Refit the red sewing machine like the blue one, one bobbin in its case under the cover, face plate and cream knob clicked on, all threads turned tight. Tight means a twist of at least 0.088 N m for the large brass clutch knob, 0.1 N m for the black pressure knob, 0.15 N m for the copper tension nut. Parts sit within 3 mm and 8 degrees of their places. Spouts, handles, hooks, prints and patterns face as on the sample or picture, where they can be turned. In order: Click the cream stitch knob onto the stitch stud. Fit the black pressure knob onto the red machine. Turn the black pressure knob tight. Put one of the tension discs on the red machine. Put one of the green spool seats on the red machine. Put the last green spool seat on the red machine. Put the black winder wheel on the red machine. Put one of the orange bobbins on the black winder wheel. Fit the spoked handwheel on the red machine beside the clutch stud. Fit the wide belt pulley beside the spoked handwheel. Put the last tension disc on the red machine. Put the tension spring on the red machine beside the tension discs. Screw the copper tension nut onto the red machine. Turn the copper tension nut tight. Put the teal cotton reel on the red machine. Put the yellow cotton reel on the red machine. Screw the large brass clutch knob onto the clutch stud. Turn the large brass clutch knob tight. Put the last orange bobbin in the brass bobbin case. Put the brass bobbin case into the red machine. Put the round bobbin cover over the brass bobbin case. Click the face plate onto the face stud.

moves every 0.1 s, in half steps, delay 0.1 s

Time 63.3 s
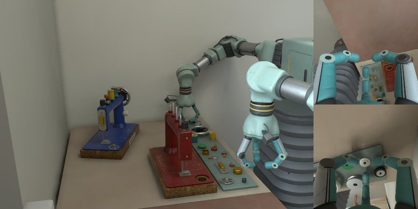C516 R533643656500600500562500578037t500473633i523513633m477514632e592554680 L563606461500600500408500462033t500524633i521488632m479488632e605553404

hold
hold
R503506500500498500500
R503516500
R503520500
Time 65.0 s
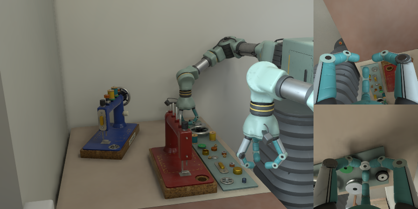C516 R533646655500600500561500579022t500480632i516509632m484509632e591555679 L563606461500600500408500462033t500524633i521488632m479488632e605553404

R503468500
R501442493i496497498m504498498
R499414483
R497390456499498501500t500504498i495496497m505497497
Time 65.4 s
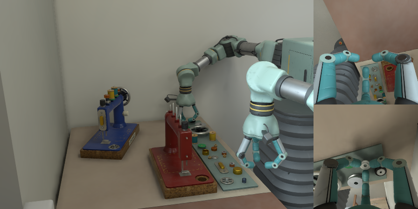C516 R533640655500600500561500579022t500480632i515509632m484509632e592554680 L563606461500600500408500462033t500524633i521488632m479488632e605553404

R494378429t500504497i494496496m506497496
R492378400500496500500t500505497m507496496
R488386383i493495495e440444464
R488394375501496499500t500506496i492495494m508495495e429440453
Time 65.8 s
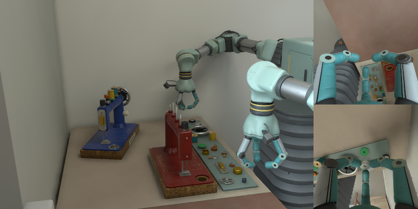C516 R531620642499600500560501580021t500480632i515509632m484509632e592548680 L563606461500600500408500461033t500524633i521488632m479488632e605553404

R488398372i492494494m509495495e425436445
R489400370499496499500e424436435
R487404369499496499500t500508495i490493493m510494493
R486410365
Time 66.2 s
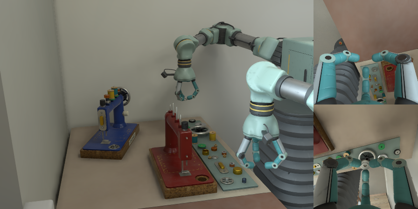C516 R528602620500600500559500581021t500480632i515509632m484509632e580537671 L562606461500600500408500462033t500524633i521488632m479488632e605553404

R487416360500496500500t500509494i489493492m511493492
R485426353
R485436351499496501500t500510494i488492491m513493491
R484452346499496501500i487492490
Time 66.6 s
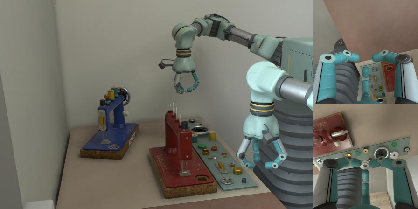C516 R525588595500600501557500582021t500480632i515509632m484509632e566527656 L563606461500600500408500462033t500524633i521488632m479488632e605553404

R485464345497494500500t500511493i486491490m514492490
R484480344
R485490342499496499500t500512492i485490488m515491488
R483502341500496500500
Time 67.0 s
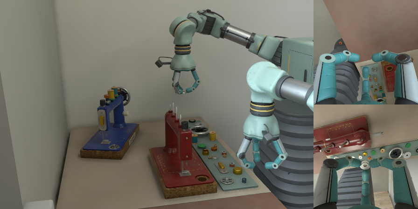C516 R522582567500600500554500584021t500480632i515509632m484509632e554521634 L563606460500600500408500462033t500524633i521488632m479488632e605553404

R485506342t500513491i484490487m517491487
R484508349499496501500
R487510363499496501500t500514490i483489485m518490486
R490520401
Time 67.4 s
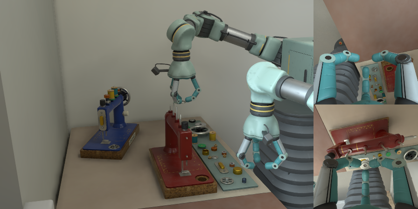C516 R518584539500600501552499585021t500480632i515509632m484509632e546521607 L563606460500600500408500462033t500524633i521488632m479488632e605553404

R495528444t500515490i482488484m519489485
R498524482
Rt500516489i481487483m520488484
hold
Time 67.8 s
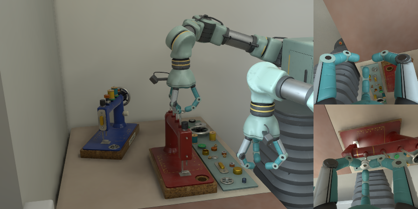C516 R517588528500600500552500586021t500480632i515509632m484509632e544525593 L563606460500600500408500462033t500524633i521488632m479488632e605553404

Rt500517488i480487482m521488482
Rt500517487i479487481
Rt500518487m522487481
Ri478486480m523487480
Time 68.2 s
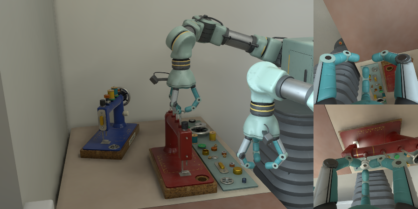C516 R517588528500600500552500586021t500480632i515509632m484509632e544525594 L563606460500600500408500462033t500524633i521488632m479488632e605553404

R503498506
hold
R503498506
Rt500519486i478486479
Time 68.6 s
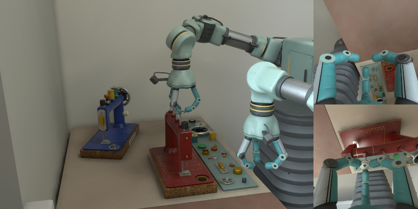C516 R517588528500600500552500586021t500480633i515509632m484509632e544525594 L563606460500600500408500461033t500524633i521488632m479488632e605553404

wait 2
R502500504499498499500
R499504504496498496500
R497508506495500493500
R499508504
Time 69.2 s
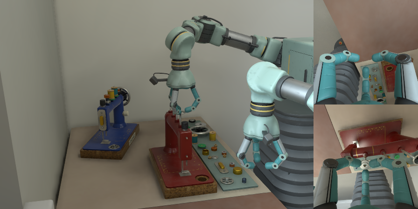C516 R517589529501600499551500586021t500480633i515509632m484509632e544525594 L563606460500600500408500462033t500524633i521488632m479488632e605553404

R500508503
R503508503
R503498503
hold
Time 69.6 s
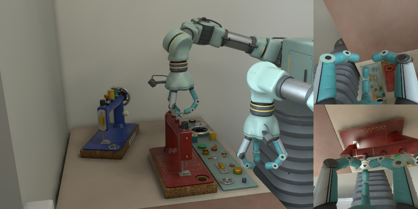C516 R516591529503600498551500586021t500480633i515509632m484509632e543527595 L563606460500600500408500462033t500524633i521488632m479488632e605553404

hold
hold
R503496503
hold
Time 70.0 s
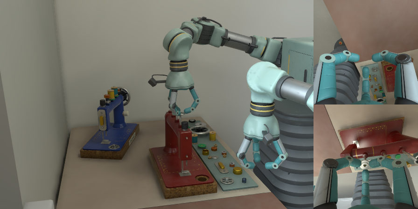C516 R516590529503600498551500586021t500480633i515509632m484509632e543527595 L563606460500600500408500462033t500524633i521488632m479488632e605553404

R501498501
R501500501
R500504500
R501506501
R501508501
R503508503
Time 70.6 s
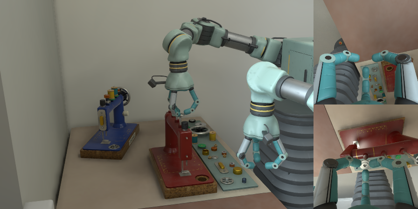C516 R516591529503600498551500586021t500480633i515509632m484509632e543527594 L563606460500600500408500462033t500524633i521488632m479488632e605553404

R503510503
R503512503
R503512503
R503512503
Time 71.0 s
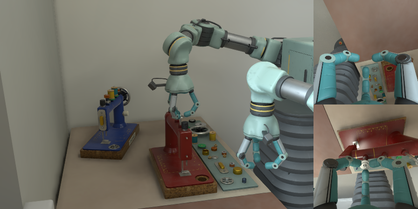C516 R516593529503600498551500586021t500480633i515509632m484509632e543529594 L563606460500600500408500462033t500524633i521488632m479488632e605553404

R503510503
R503510503
R503510503
R503512503
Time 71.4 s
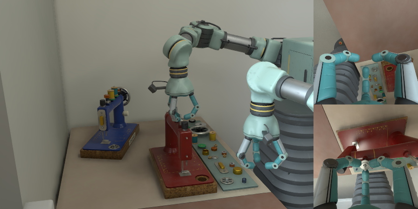C516 R516595529503600498551500586021t500480633i515509632m484509632e542530595 L563606460500600500408500462033t500524633i521488632m479488632e605553404

R503512503
R503512503
R503510503
R501508501
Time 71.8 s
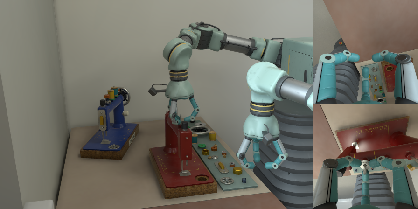C516 R516598529503600498551500586021t500480633i515509632m484509632e542532595 L563606460500600500408500462033t500524633i521488632m479488632e605553404

R501506501
Rt500519485i478485480m523486480
hold
hold
Rt500510493i488491491m513492491
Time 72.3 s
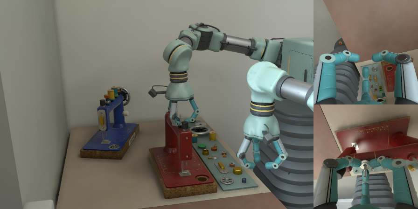C516 R516599529503600498551500586021t500480633i515509632m484509632e542532595 L563606460500600500408500462033t500524633i521488632m479488632e605553404

R503500503500498500500t500500501i499500500m501500500
Rt500498500i501501500m499501500
R503496503500500500500t500497500i503502500m497502500
R502480504500504500500t500495500i504502500m496502500
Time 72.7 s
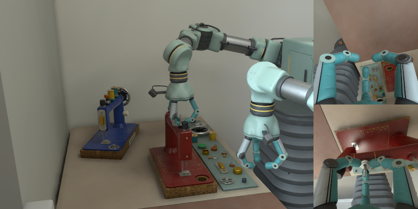C516 R516599529503600498551500586022t500480633i515509632m484509632e542532595 L563606460500600500408500462033t500524633i521488632m479488632e605553404

R502454504500508500500i506503500m495503500
R503416508500514500500
R511390515501522501500t500498500i504502500m497502500
R530388538501536501500t500495500i506503500m495503500
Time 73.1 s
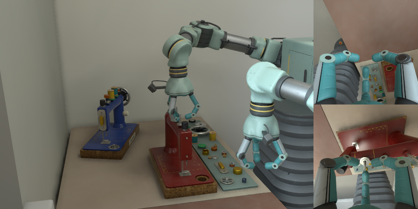C516 R516595529503600498553500585031t500475633i520511632m480511632e543529595 L562606460500600500408500462033t500524633i521488632m479488632e605553404

R551410563501548501500
R570474586503552500500
R576536594503548500500
R575588596501542499500m499501500
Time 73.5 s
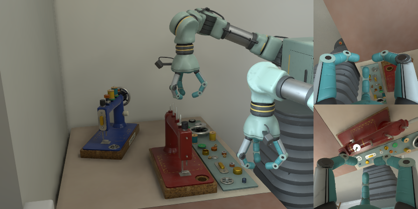C516 R523577537501600498574500568043t500470633i526514632m475514632e547518605 L563606460500600500408500462033t500524633i521488632m479488632e605553404

R569606591500538500500
R560614588500538500500
R553616587501538501500
R542620590503540500500
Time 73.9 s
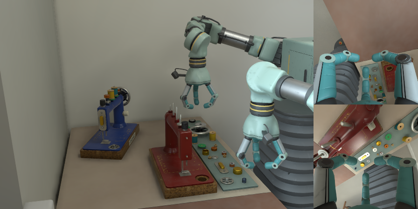C516 R535594554501600499588500548044t500470633i526515632m474515632e547528623 L562606460500600500408500462033t500524633i521488632m479488632e605553404

R532622589500542500500
R521624590500542500500
R514624589500542500500
R508620583501538501500
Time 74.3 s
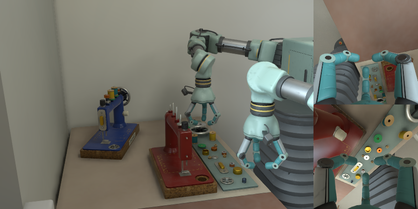C516 R541616569500600499597500524044t500470633i526515632m474515632e549544638 L563606460500600500408500462033t500524633i521488632m479488632e605553404

R505612575501534501500
R505590551501524501500
R503566527
R502536507
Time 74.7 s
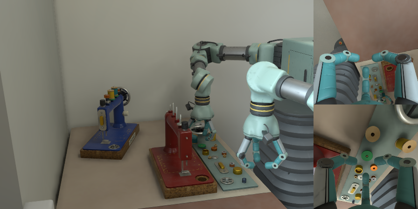C516 R543637582500600500600500503044t500470633i526515632m474515632e555557649 L563606461500600500408500462033t500524633i521488632m479488632e605553404

hold
hold
hold
hold
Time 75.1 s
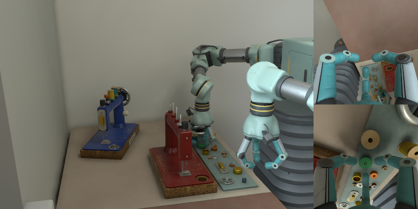C516 R542642583500600500600500501044t500470633i526515632m474515632e555560649 L563606460500600500408500462033t500524633i521488632m479488632e605553404

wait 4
R501506499
R501516499500502500500
R503522500
R503518500t500505500i496499500m503498500
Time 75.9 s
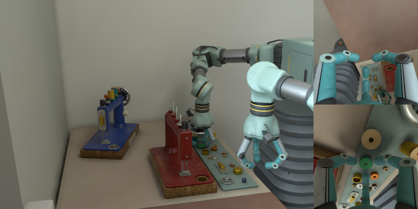C516 R542643583500600500600500501044t500470633i526515632m474515632e555561648 L563606460500600500408500462033t500524633i521488632m479488632e605553404

R501510501t500506500i496498500m504498500
R501504501i496498500m504498500
Rt500504500i496498500m504498500
Rt500503500i496498500m504498500
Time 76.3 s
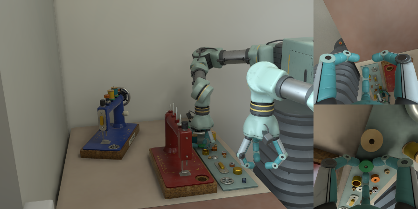C516 R542645583500600500600500501035t500476633i522513632m478513632e555563648 L563606460500600500408500462033t500524633i521488632m479488632e605553404

Ri496498500m504498500
Rt500498500i500499500m500499500
R501488501t500500498i497498498m502498498
R503474500t500503498i495497497m505497497
R501446493t500506497i493496496m507497496
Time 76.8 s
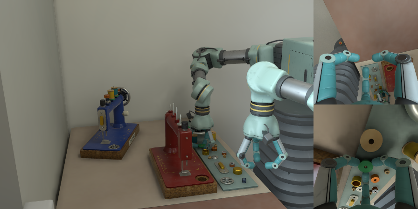C516 R543645583500600500600500501032t500475633i521512633m479511633e555563648 L563606460500600500408500462033t500524633i521488632m479488632e605553404

R502420486500498500500t500504498i495497497m505498497
R502390469500496500500t500502499i496498498m504498498
R504372455500494500500
R503358443500494500500
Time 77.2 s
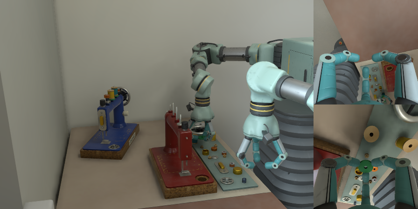C516 R543633581500600500600500501030t500477632i520511632m481511632e554556647 L563606461500600500408500462033t500524633i521488632m479488632e605553404

R500356441500494500500t500503499e481408453
R489360435500494500500
R476366432500494500500i495497497m504497498
R456378424500492500500i496498498m503498499
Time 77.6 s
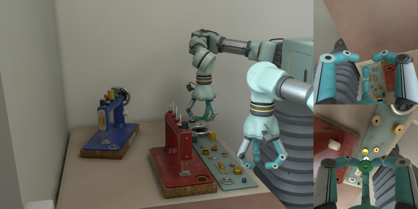C516 R542612572500600500600500504030t500476632i520511632m480511632e551540639 L563606460500600500408500462033t500524633i521488632m479488632e605553404

R436390419500492500500
R416410414499492499500
R404428415500494500500m504498498
R400454419500494500500
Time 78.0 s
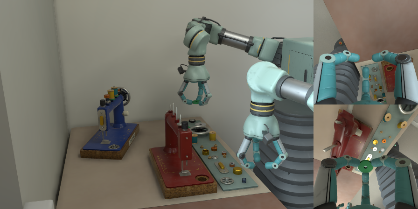C516 R531589556500600500600500510030t500477632i520511632m480511632e548527624 L563606460500600500408500462033t500524633i521488632m479488632e605553404

R409478430499494501500m505497497
R437508453499496501500t500504498i495497497
R468528479i494497497m506497497
R491528498
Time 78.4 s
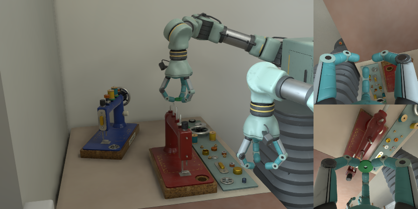C516 R515583543501600500599499513030t500477632i520511632m480511632e545524607 L563606460500600500408500462033t500524633i521488632m479488632e605553404

Rt500502499i497498499m504498499
hold
Rm503498498
Ri496498498
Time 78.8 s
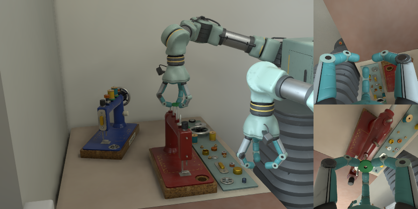C516 R514587542500600500599500513030t500476632i520511632m480511632e544527606 L563606461500600500408500462033t500524633i521488632m479488632e605553404

hold
R501502501
R503504503
R503506503
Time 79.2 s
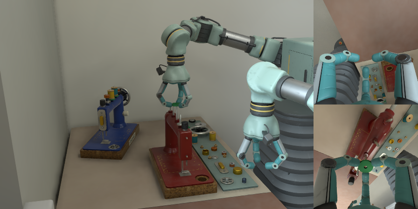C516 R514587542500600500599500513030t500476632i520511632m480511632e544527606 L563606460500600500408500461033t500524633i521488632m479488632e605553404

R503506503
R501508501
R503508503
R503510503
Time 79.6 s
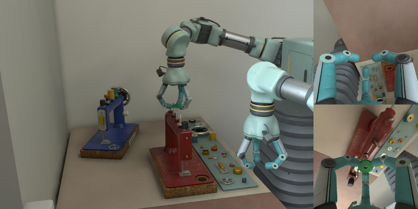C516 R514589542500600500599500513030t500476632i520511632m480511632e543528606 L563606460500600500408500462033t500524633i521488632m479488632e605553404

R503510503
R501512501
R503512503
R503512503
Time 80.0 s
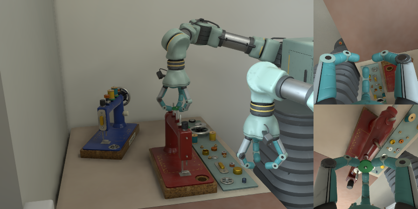C516 R514591542500600500599500513030t500476632i520511632m480511632e543529606 L563606460500600500408500462033t500524633i521488632m479488632e605553404

R503512503
R501510501
R501510501
R503510503
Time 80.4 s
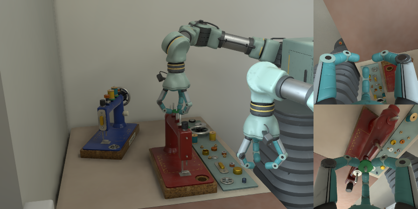C516 R514594542500600500599500513030t500476632i520511632m480511632e543531607 L563606460500600500408500462033t500524633i521488632m479488632e605553404

R503512503
R503512503
R501512501
R501512501
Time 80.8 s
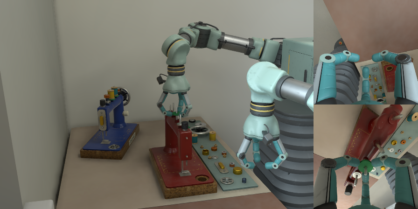C516 R514596542500600500599500513030t500476632i520511632m480511632e542532607 L563606460500600500408500462033t500524633i521488632m479488632e605553404

R503512503
R503512503
R503510503i496497498m503498499
R501510501
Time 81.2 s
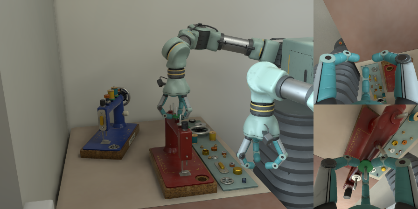C516 R514599542500600500599500513030t500476632i520511632m480511632e542534607 L563606460500600500408500462033t500524633i521488632m479488632e605553404

R501506501
hold
hold
R503498503
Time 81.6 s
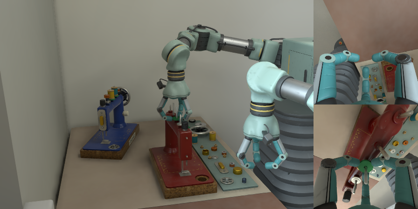C516 R514600542500600500599500513030t500476632i520511632m480511632e542535607 L563606460500600500408500462033t500524633i521488632m479488632e605553404

hold
Rt500503499i495497497m504497498
hold
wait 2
R503498503
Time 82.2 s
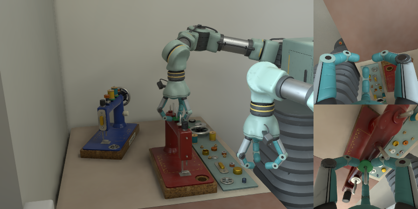C516 R514600542500600500599500513030t500476632i520511632m480510632e542535607 L563606460500600500408500461033t500524633i521488632m479488632e605553404

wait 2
R502498504500498500500t500502499i498498499m502499499
Rt500500499i500500501m501500500
Rt500498500i501501500m499501500
R503494503t500499500
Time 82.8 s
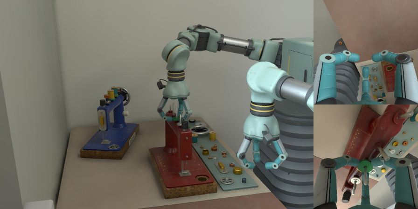C516 R514600542500600500599500514032t500476632i521511632m480511632e542535607 L563606460500600500408500462033t500524633i521488632m479488632e605553404

R503480503500504500500t500499500i501501499m498501500
R504458504500508500500t500497500i502501500m497501500
R506428511500516500500t500495500i505503500m495503500
R512408525499524501500t500496500m496503500
